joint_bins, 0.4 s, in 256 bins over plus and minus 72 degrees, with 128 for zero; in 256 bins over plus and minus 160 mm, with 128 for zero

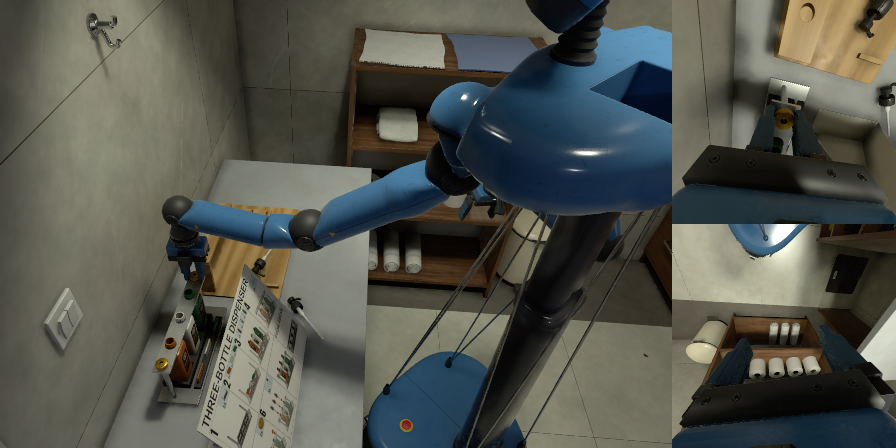R joints 5 -39 143 0 -90 22, 250 -230 959, 24 -2 -97, 45 89 9, 94. L joints 39 46 50 0 -96 100, 550 598 988, 0 0 -100, -66 -76 0, 27. Torso joints 775. Base. Camera -352 888 1979, 56 -49 -67, -64 -77 2

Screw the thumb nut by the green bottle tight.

128 128 128 128 128 128 255 128 128 128 128 128 51 37 128 128 128 128
